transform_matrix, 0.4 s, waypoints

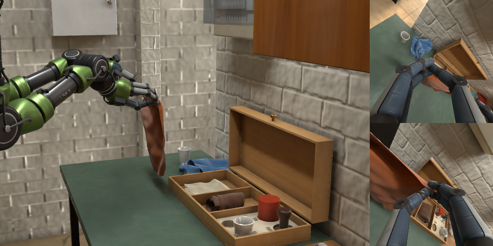R 525 31 321, 96 9 -27, 27 -59 76, 0, tips 0 -5 145, 12 1 147, -12 1 147. L 532 248 319, 80 -12 -59, 31 -76 57, 0, tips 0 1 144, 12 -4 147, -12 -2 145. Base. Camera 101 -1365 586, 34 91 -23, 94 -35 0
right matrix: 0.090 0.268 0.959 0.525 0.800 -0.593 0.090 0.031 0.593 0.759 -0.268 0.321; gripper: 0.000; thumb: 0.000 -0.005 0.145; index: 0.012 0.001 0.147; middle: -0.012 0.001 0.147
left matrix: 0.522 0.308 0.796 0.532 0.637 -0.761 -0.123 0.248 0.568 0.571 -0.593 0.319; gripper: 0.000; thumb: 0.000 0.001 0.144; index: 0.012 -0.004 0.147; middle: -0.012 -0.002 0.145
base: 0.000 0.000 0.000

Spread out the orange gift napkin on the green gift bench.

right matrix: 0.141 0.227 0.964 0.547 0.904 -0.427 -0.032 0.028 0.404 0.875 -0.266 0.365; thumb: 0.000 0.018 0.131; index: 0.012 -0.018 0.136; middle: -0.012 -0.019 0.135
left matrix: 0.500 0.253 0.828 0.522 0.482 -0.876 -0.023 0.238 0.720 0.411 -0.560 0.282; gripper: 0.001; thumb: 0.000 -0.020 0.131; index: 0.012 0.015 0.137; middle: -0.012 0.014 0.137
